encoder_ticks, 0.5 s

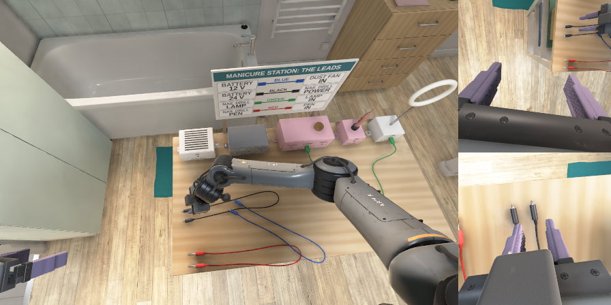R joints 44 17 -80 83 -53 -29 50, 395 68 914, 5 40 -91, 99 -12 0, 34. L joints 105 97 -97 134 -80 11 -72, 328 376 1215, 16 -27 -95, -37 -91 20, 94. Torso joints 696. Base. Head -19 66. Camera 216 -19 1726, 38 -13 -91, -33 -94 0
2549,2237,1140,2997,1448,1714,2613,34,3245,3153,939,3570,1142,2172,1232,94,696,0,0,2048,1830,2798

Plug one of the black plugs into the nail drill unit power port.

2544,2220,1132,2964,1466,1721,2591,34,3246,3154,940,3570,1142,2173,1231,94,696,0,0,2048,1830,2799
